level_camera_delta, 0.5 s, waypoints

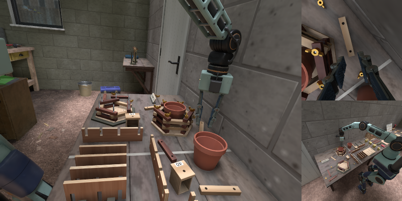R 227 267 491, 0 100 0, 95 0 -32, 30. Base. Camera 334, 3 38 92, 100 -8 0

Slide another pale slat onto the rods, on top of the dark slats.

R499542500500502500500 B500500500
